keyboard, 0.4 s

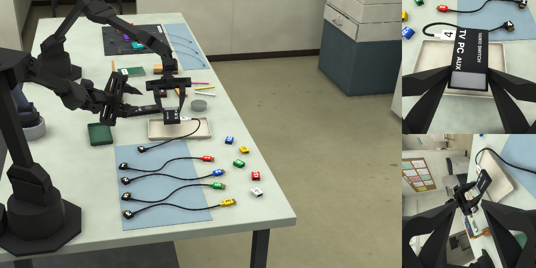R -177 659 1335, 59 36 72, -28 93 -24, 38. L -85 767 1480, 12 76 -64, -99 6 -12, 51. Camera 827, 1 50 87, 100 -2 0

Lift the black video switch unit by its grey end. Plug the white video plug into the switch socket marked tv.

L> d2 f15 q1 j1 x10
